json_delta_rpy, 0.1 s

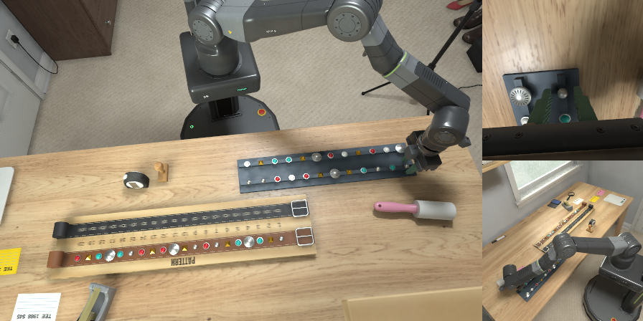R 578 509 34, 0 0 -100, 99 -12 0, 32. Base. Camera 870 -47 928, -43 5 -90, 21 98 -5

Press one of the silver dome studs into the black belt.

{"arm": {"grip": 0.00}}
